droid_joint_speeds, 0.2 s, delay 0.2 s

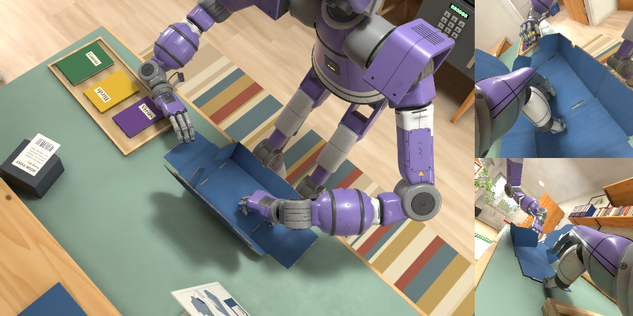R joints 22 44 -16 76 140 -70 -115, 382 -208 772, 24 71 -66, 20 62 75, 50, tips 14 15 124, 21 80 125, 4 80 125, -13 80 122. L joints 51 45 -50 102 77 -61 -54, 394 111 752, 0 -1 -100, -3 100 -1, 55, tips 15 -11 124, 21 -82 126, 4 -81 125, -13 -80 121. Torso joints 430. Base. Camera 961 435 2167, -40 -30 -87, -70 71 7

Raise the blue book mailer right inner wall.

[-0.03, 0.08, -0.02, 0.21, -0.07, 0.14, 0.13, 0.45, 0.000, 0.000, 0.000, 0.000, 0.000, 0.000, 0.000, 0.000, 0.000, 0.000, 0.000, 0.000, 0.00, 0.00, 0.00, 0.01, 0.00, 0.00, 0.00, 0.47, 0.000, -0.005, -0.002, 0.000, -0.011, 0.006, -0.005, 0.006, -0.001, 0.000, 0.000, 0.000, 0.000, 0.000, 0.000, 0.00]
